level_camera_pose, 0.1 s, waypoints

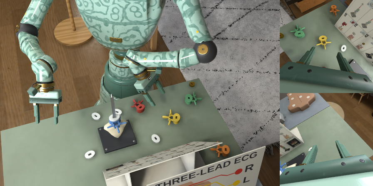R -360 1002 627, -3 77 -64, -100 0 4, 61. L 77 1083 798, 49 80 -33, -55 -1 -83, 72. Base. Camera 1218, 0 80 60, 100 0 0
R410750407497577436400500504061 L519771449549580467445499417072 B500500500

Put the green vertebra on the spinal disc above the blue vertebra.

R410751407497576436400500504061 L546777462564576493489500401072
